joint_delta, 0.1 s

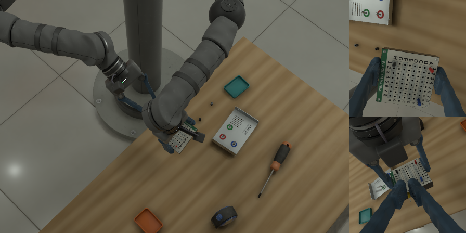R joints 76 38 -81 110 -135 55 44, 594 16 187, 48 61 -63, 47 -78 -40, 3. L joints 87 1 -92 42 -140 128 42, 635 82 113, -17 23 -96, 71 -65 -28, 89. Camera 1211 -19 1460, -43 6 -90, 7 100 3

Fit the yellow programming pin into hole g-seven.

R507469475484471467432497 L506510487536513514546490
